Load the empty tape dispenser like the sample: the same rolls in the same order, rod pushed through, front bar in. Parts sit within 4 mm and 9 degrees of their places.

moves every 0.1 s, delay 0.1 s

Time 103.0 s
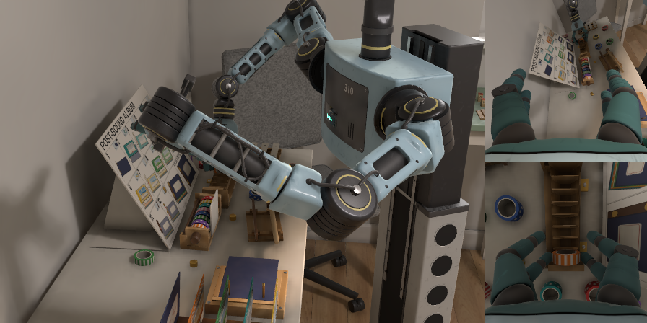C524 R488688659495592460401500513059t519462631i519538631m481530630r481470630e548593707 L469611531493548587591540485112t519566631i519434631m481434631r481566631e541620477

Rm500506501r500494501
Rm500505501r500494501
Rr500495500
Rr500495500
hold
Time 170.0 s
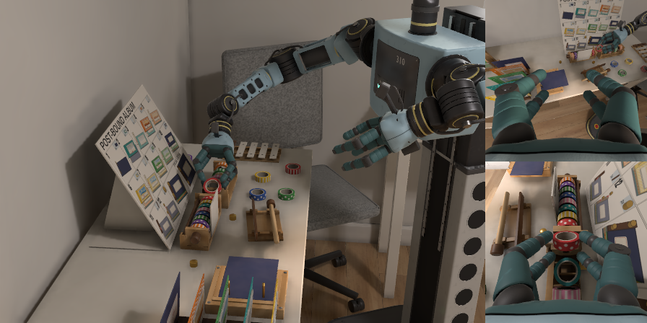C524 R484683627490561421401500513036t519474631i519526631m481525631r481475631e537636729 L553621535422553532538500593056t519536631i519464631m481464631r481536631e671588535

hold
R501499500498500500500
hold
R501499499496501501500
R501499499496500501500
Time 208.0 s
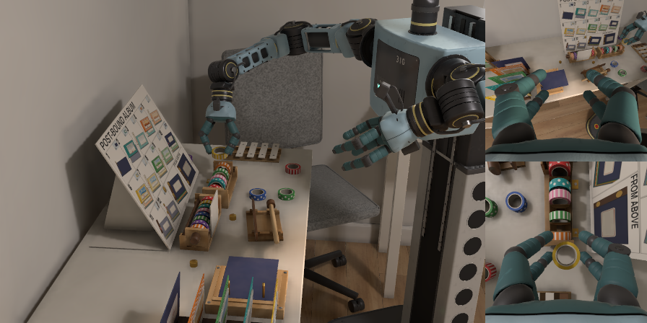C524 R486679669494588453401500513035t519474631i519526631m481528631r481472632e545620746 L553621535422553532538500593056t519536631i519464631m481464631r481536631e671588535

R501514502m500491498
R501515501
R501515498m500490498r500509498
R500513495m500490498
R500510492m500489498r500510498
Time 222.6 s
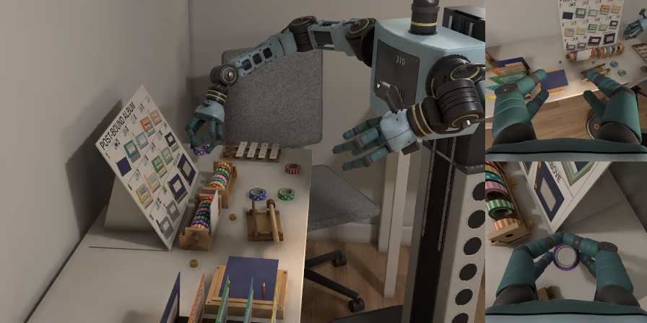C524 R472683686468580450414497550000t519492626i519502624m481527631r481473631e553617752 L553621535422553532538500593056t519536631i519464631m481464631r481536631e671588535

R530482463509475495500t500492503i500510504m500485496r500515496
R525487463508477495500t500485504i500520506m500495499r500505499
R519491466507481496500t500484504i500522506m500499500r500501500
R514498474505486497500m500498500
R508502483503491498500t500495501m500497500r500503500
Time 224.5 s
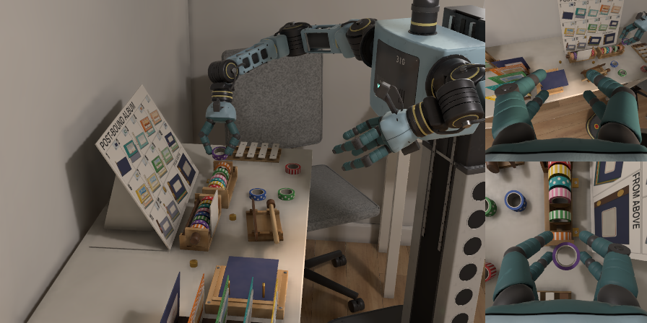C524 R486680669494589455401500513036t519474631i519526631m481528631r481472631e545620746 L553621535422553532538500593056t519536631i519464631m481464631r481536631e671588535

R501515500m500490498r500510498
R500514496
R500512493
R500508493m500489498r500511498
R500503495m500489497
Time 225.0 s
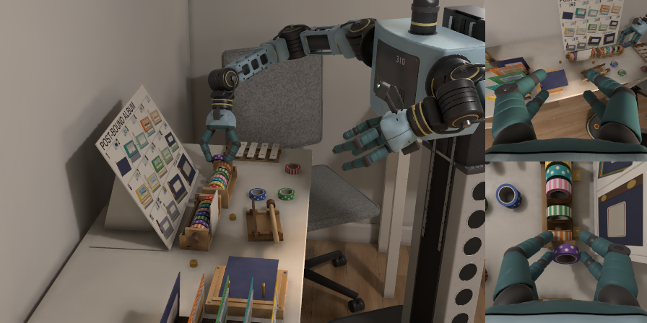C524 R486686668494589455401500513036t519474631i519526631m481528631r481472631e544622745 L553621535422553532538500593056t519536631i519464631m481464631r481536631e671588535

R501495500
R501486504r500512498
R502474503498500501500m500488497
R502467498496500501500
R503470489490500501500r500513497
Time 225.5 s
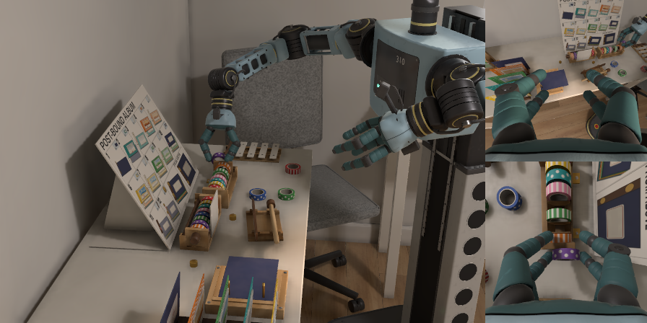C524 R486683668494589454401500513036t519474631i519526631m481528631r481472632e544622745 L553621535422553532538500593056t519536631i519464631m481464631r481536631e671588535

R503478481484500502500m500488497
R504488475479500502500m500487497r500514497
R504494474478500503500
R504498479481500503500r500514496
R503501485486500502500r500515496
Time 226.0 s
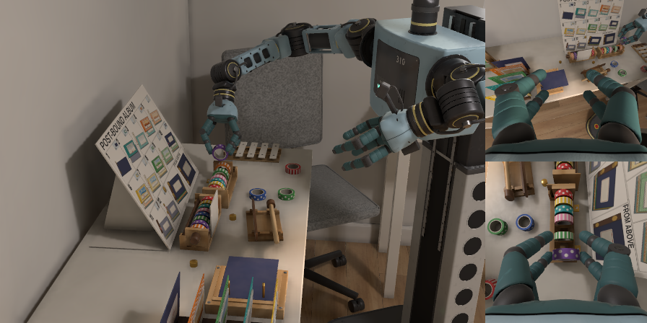C524 R487675660492578438401500513036t519474631i519526631m481528631r481472632e546621747 L553621535422553532538500593056t519536631i519464631m481464631r481536631e671588535

Rm500486497
hold
Rr500515496
Rm500485497
Rr500516496
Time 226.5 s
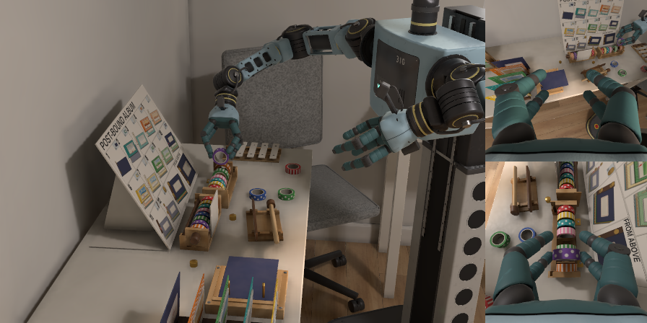C524 R488675656491570429401500513036t519474631i519526631m481528631r481473631e547623747 L553621535422553532538500593056t519536631i519464631m481464631r481536631e671588535

Rm500484496
Rr500516495
hold
Rm500483496
Rr500516495
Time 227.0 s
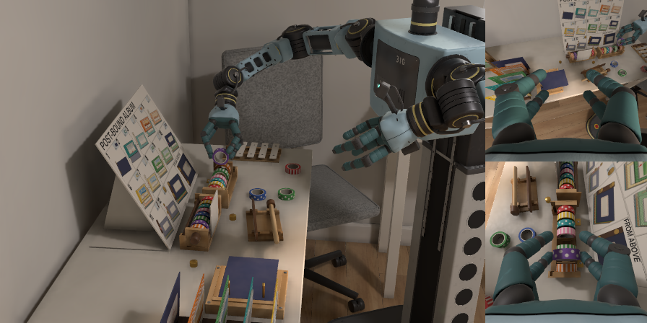C524 R488675656491570429401500513036t519474631i519526631m481528631r481473631e547623747 L553621535422553532538500593056t519536631i519464631m481464631r481536631e671588535

Rr500517495
Rm500482495
R501501500
R501504500
R501509500m500481495
R501515500r500518495
R502518500
R502517500m500480494e498504497
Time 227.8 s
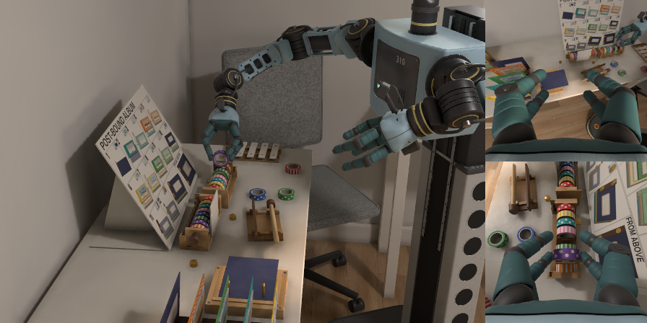C524 R488678656491570429401500513036t519474631i519526631m481528631r481473631e547624747 L553621535422553532538500593056t519536631i519464631m481464631r481536631e671588535

R501512500e498501498
R501507501
Rm500480494r500519495
R501501501m500479494
hold
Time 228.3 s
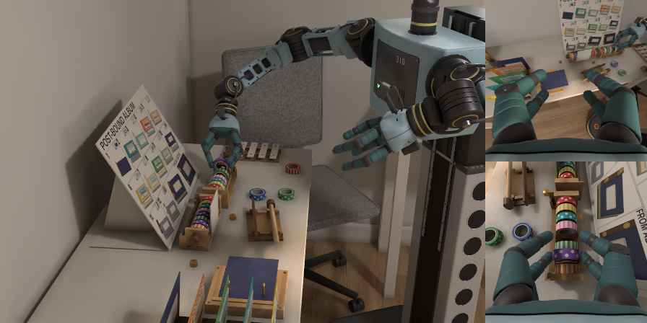C524 R488682656491570429401500513036t519474631i519526631m481528631r481473631e547624746 L553621535422553532538500593056t519536631i519464631m481464631r481536631e671588535

hold
Rr500520495
Rm500479494
Rm500478493
Rr500521494
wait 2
R501502500m500478493r500522494
R501505500
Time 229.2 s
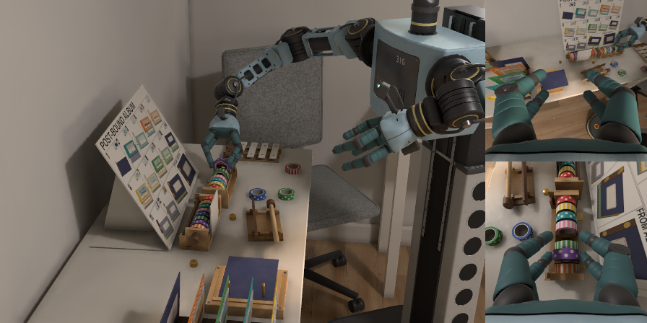C524 R488683656491570429401500513036t519474631i519526631m481527631r481472631e547624746 L553621535422553532538500593056t519536631i519464631m481464631r481536631e671588535

R501509500
R500513501r500522493
R500513501m500477493r500523493
R500511501t500494500i500506500m500483495r500517495
R501507500t500488500i500512500m500490496r500510496
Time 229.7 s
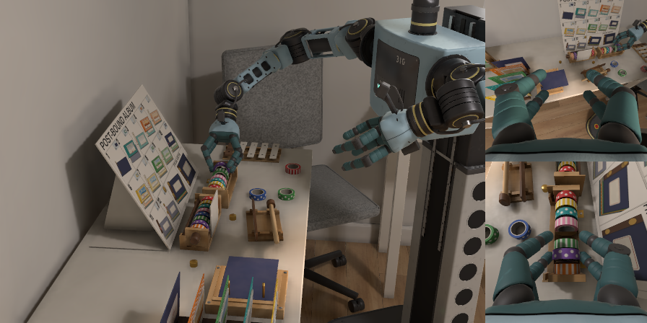C524 R488686656491570429401500513036t519474631i519526631m481527631r481472631e546626745 L553621535422553532538500593056t519536631i519464631m481464631r481536631e671588535

R501504500i500511500m500492497r500508497
Rm500494497r500506497
Rm500496498r500505498
Rm500498499r500503499
Rm500500499r500501499
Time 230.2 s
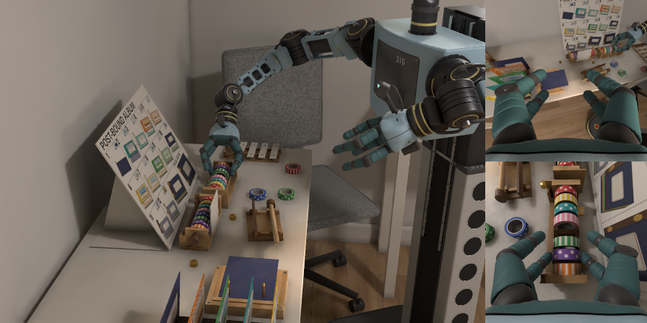C524 R488688656491570429401500513059t519463631i519538631m481528630r481471630e546627745 L553621535422553532538500593056t519536631i519464631m481464631r481536631e671588535

Rm500501500r500499500
Rm500503500r500498500
Rm500504501r500496501
Rm500506501r500494501
Rm500506501r500493501
Rm500505501
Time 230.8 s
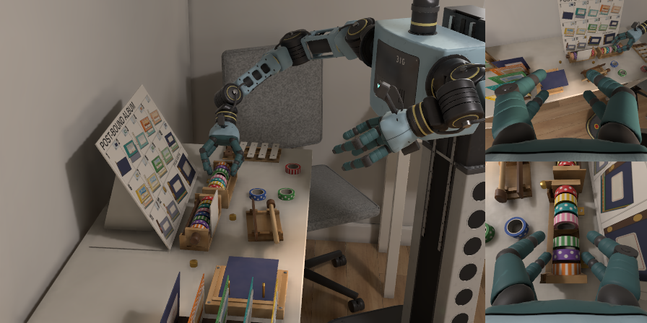C524 R488688656491570429401500513059t519462631i519538631m481534630r481467631e546627745 L553621535422553532538500593056t519536631i519464631m481464631r481536631e671588535

Rr500496500
Rm500502500r500498500
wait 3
R501493500t500503500i500496500m500495500r500505500
R502486500t500507499i500490499m500490499r500510499
R504474499501501500500t500501500i500499500m500499500r500501500
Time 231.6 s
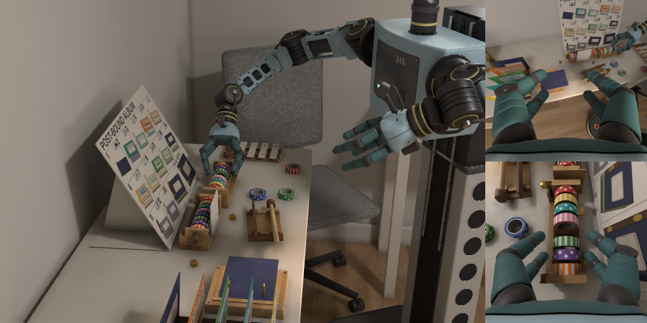C524 R488688656491570429401500513058t519463631i519537631m481537631r481463631e546627745 L553621535422553532538500593056t519536631i519464631m481464631r481536631e671588535

R509466496502503500500
R522466488504507499500
R536472480506512498500r500497500
R550485471508516498500t500499500
R558497467508519497500m500501500
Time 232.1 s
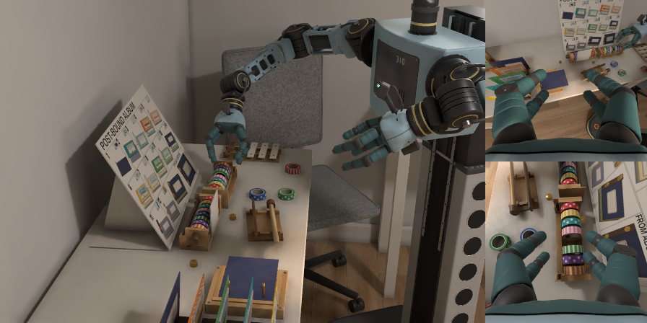C524 R493677653487573432402500519055t519464631i519536631m481536631r481465631e548621748 L553621535422553532538500593056t519536631i519464631m481464631r481536631e671588535

R555509467507518498500
R547516472506516498500
R531517481504512499500
R519515490
R508509496
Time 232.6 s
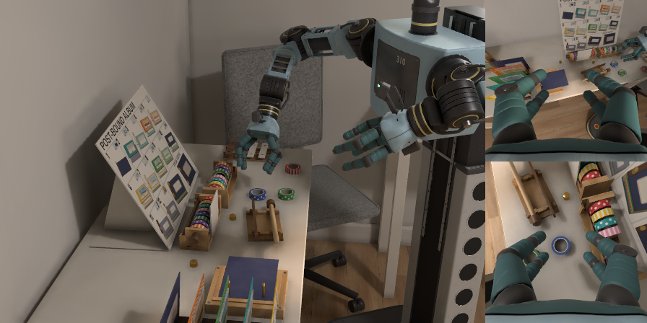C524 R512680642476579444408500540056t519464631i519536631m481536631r481464631e546625745 L553622535422553532538500593056t519536631i519464631m481464631r481536631e671588535

R504505499
hold
hold
hold
hold
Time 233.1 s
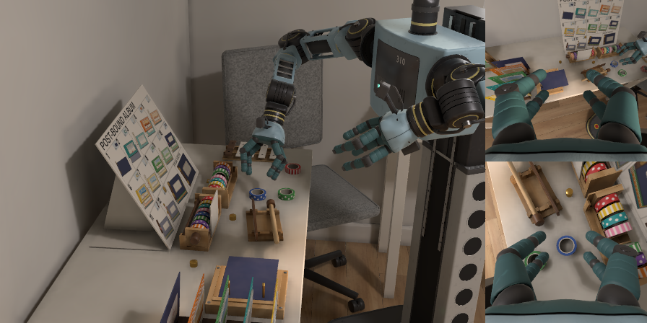C524 R514683640474580446410500543056t519464631i519536631m481536631r481464631e545627744 L553622535422553532538500593056t519536631i519464631m481464631r481536631e671588535

R500504498
R498509496
R496517491
R494523489
R495525489
R496523492
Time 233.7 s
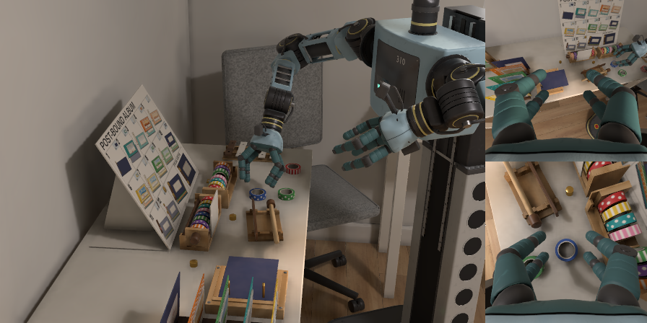C524 R512688638474580446410500543056t519464631i519536631m481536631r481464631e544629741 L553622535422553532538500593056t519536631i519464631m481464631r481536631e671588535

R498518495
R499513498
hold
hold
hold
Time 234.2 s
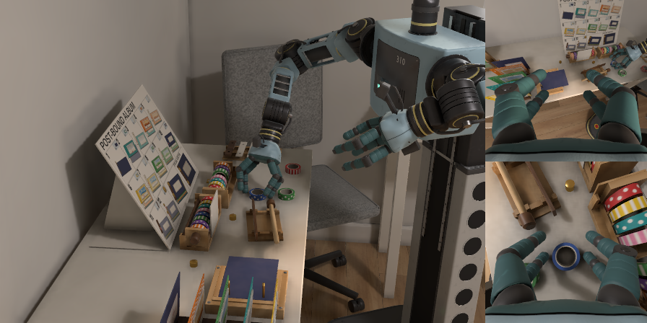C524 R511694636474580446410500543056t519464631i519536631m481536631r481464631e542633738 L553621535422553532538500593056t519536631i519464631m481464631r481536631e671588535

Rt500506500i500494500m500494500r500506500
Rt500503500i500496500m500496500r500504500
Rt500510499i500484498m500484498r500516498
Rt500505500i500495500m500495500r500505500
Rt500505500i500495500m500495500r500504500
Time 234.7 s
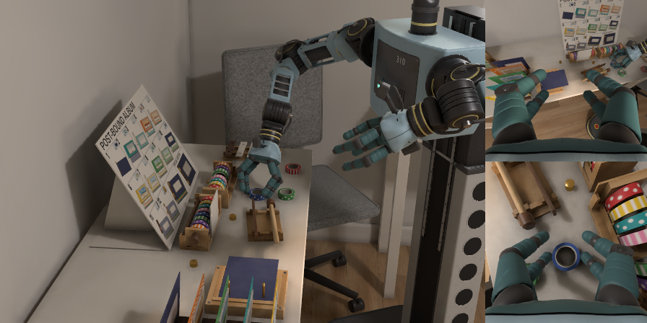C524 R511694636474580446410500543041t519470631i519528631m481529631r481471630e542633738 L553622535422553532538500593056t519536631i519464631m481464631r481536631e671588535

Rt500504500i500494499m500492499r500507499
Rt500512497i500481494m500479494r500521494
Rt500519494i500471488m500468488r500532488
Rt500498501i500506501m500499500r500502500
Rt500491503r500502501
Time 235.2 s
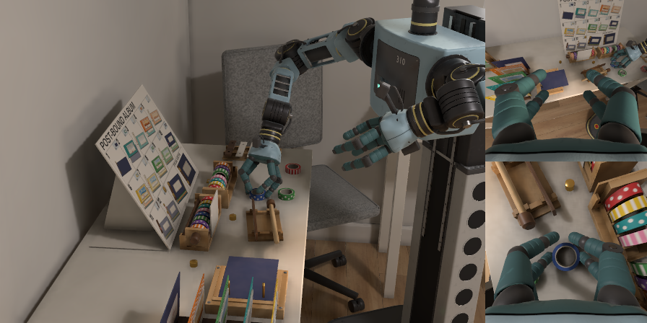C524 R511694636474580446410500543004t519486627i519507625m481527631r481472631e543633738 L553622535422553532538500593056t519536631i519464631m481464631r481536631e671588535

Rm500498501r500503501
Rm500497500
Rm500496500r500505500
Ri500501501r500505499
Rm500495499r500506499
Rm500494499
Rr500506499
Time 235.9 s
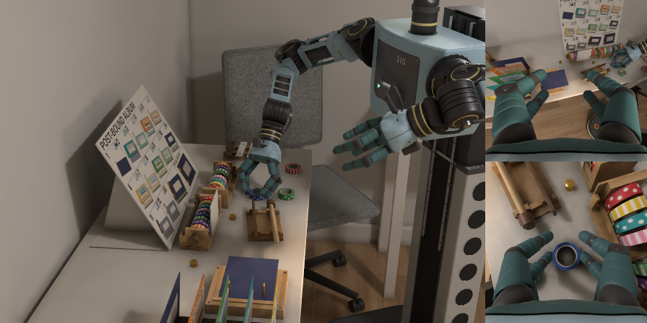C524 R511694636474580446410500543035t519474631i519526631m481529632r481472632e543633738 L553622535422553532538500593056t519536631i519464631m481464631r481536631e671588535

R501499501t500505500i500495500m500498499r500503499
R501496501r500502499
R500489502t500505500i500495500m500499499
R498479506501499500500t500502499i500496499m500494499r500506499
R496469512502497500500t500508497i500487495m500483496r500518495
R492459521503494499500t500515493i500476489m500471490r500530489
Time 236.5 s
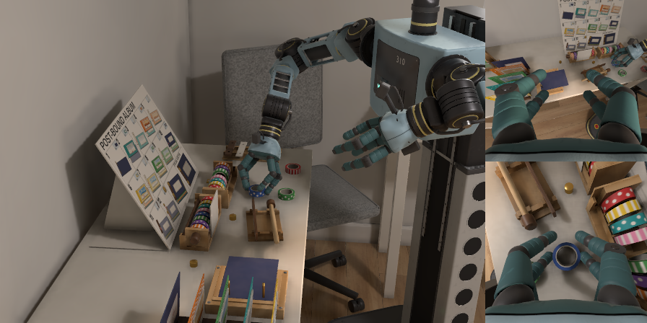C524 R511691637474580446410500543024t519480631i519520631m481529631r481472631e543632739 L553622535422553532538500593056t519536631i519464631m481464631r481536631e671588535

R487455530504492499500t500519491i500471484m500463484r500537483
R483454538505490498500i500479489
R476460543506488498500t500505498i500492496m500467487r500532487
R469470546506487498500t500498501i500502501m500477492r500523492
R462483546506487498500t500496502i500504502m500478494r500521494
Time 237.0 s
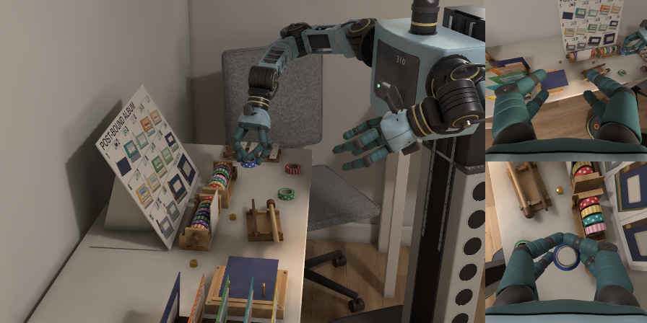C524 R505675649482584449405499532000t519491626i519503624m481528631r481474631e546621746 L553621535422553532538500593056t519536631i519464631m481464631r481536631e671588535

R457496546506487498500t500491503i500512504m500486497r500513497
R458508541506489498500t500486504i500519506m500495499r500504499
R463515534505490498500t500486504i500520506m500498500r500501500
R473517525504493499500m500497500e491502492
R484515516
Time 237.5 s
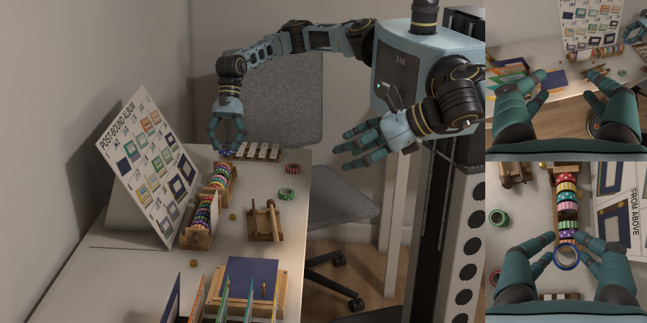C524 R489675666493588453401500516029t519476631i519522630m481529631r481472631e546619747 L553621535422553532538500593056t519536631i519464631m481464631r481536631e671588535

R493511508502498500500t500499500m500496500r500503500
R498506504i500501500m500495500r500504500
Rm500495499r500505499
Rm500494499
Rr500506499
hold
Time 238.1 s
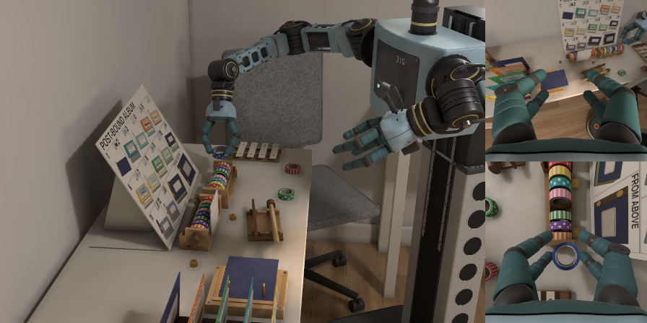C524 R486679669494589455401500514036t519474631i519526631m481528632r481471632e544619746 L553621535422553532538500593056t519536631i519464631m481464631r481536631e671588535

Rm500493499r500507499
Rm500493498
R501500500r500508498
R501503501m500492498
R501507501
R501511502r500509498
R501514502m500491498
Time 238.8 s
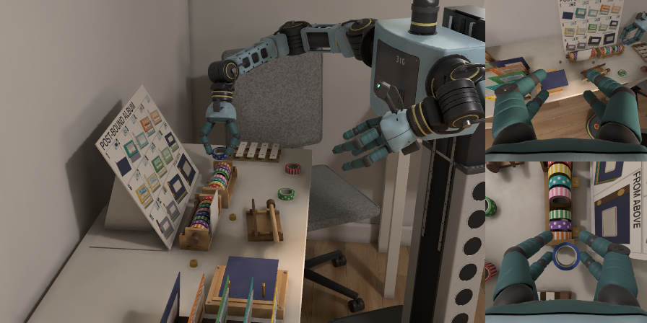C524 R486680669494589455401500514036t519474631i519526631m481528631r481472631e544619746 L553621535422553532538500593056t519536631i519464631m481464631r481536631e671588535

R501515501
R501515499r500510498
R500513495m500490498
R500510492
R500506493r500511498
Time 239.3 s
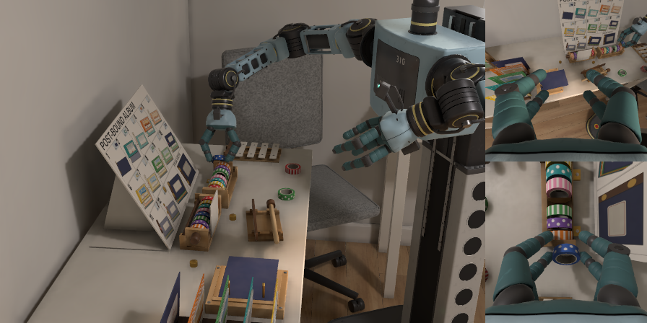C524 R486686668494589455401500513036t519474631i519526631m481528631r481472631e544621745 L553621535422553532538500593056t519536631i519464631m481464631r481536631e671588535

R500502496m500489498
R501494501
R501485504r500512498
R501474500498500501500m500488497r500512497
R501467492495500501500
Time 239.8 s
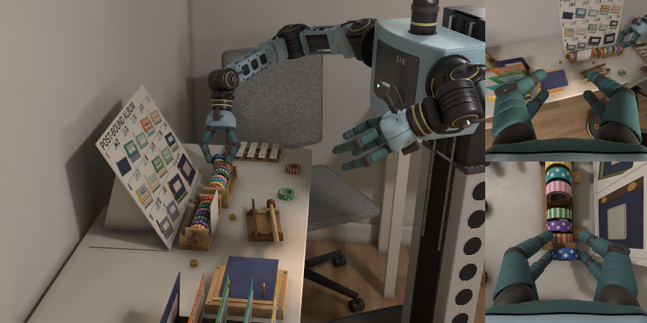C524 R486684668494589455401500514036t519474631i519526631m481528631r481472631e543621744 L553621535422553532538500593056t519536631i519464631m481464631r481536631e671588535

R502471477489500502500m500487497r500513497
R502479463483500502500
R502489453479500503500
R501494451478500503500m500486497
R501498460482500502500r500514497
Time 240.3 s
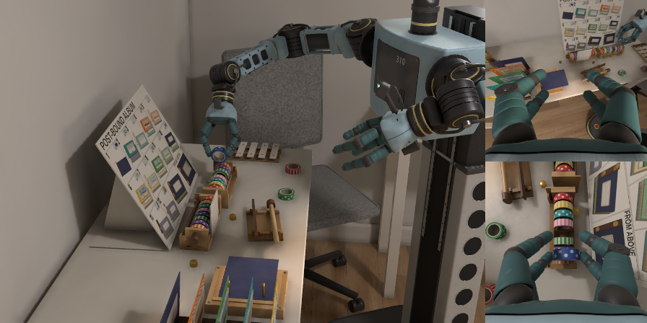C524 R486675656492580440401500514036t519474631i519526631m481528631r481472631e543621744 L553621535422553532538500593056t519536631i519464631m481464631r481536631e671588535

R501500472486500502500
R501501484m500485497
Rm500485496r500514496
Rr500515496
R501500500m500484496
